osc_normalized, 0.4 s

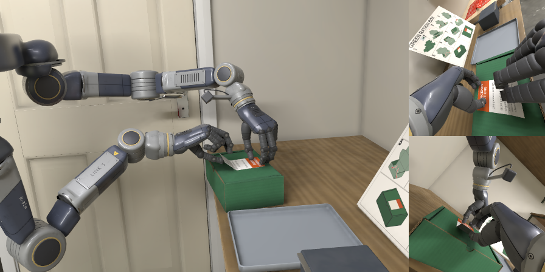R 550 93 928, 75 5 -66, 65 13 75, 18, tips 17 29 125, 23 62 125, 6 63 125, -10 40 66, -21 39 59. L 641 99 910, 3 1 -100, -55 84 -1, 32, tips 18 -23 124, 24 -70 125, 6 -69 126, -10 -40 66, -21 -39 60. Base. Camera 472 -860 1247, 3 96 -27, 100 -5 -6

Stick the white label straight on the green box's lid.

[0.045, -0.226, -0.001, -0.004, 0.226, 0.364, 0.68, 0.001, -0.007, 0.006, 0.000, 0.000, 0.000, 0.000, 0.000, 0.000, 0.000, 0.000, 0.000, 0.000, 0.000, 0.000, -0.003, -0.002, 0.002, 0.000, 0.000, 0.000, 0.29, -0.011, -0.002, 0.000, -0.007, -0.007, 0.002, 0.000, 0.000, 0.000, 0.000, 0.000, 0.000, 0.000, 0.000, 0.000, 0.000, 0.000, 0.000]
